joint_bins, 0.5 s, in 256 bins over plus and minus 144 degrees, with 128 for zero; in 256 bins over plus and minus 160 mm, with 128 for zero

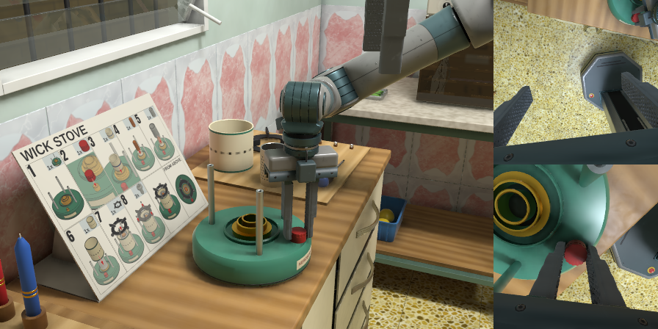R joints 57 10 -73 100 59 -104 156, 520 37 925, 0 0 -100, -97 -25 0, 31. L joints 122 55 -88 123 -59 103 -108, 435 274 1318, 0 0 -100, 0 -100 0, 128. Torso joints 826. Base. Camera 563 993 1455, 6 -92 -38, -100 -6 0

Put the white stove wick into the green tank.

128 128 128 128 128 128 128 91 128 128 128 128 128 128 128 255 128 128 128 128
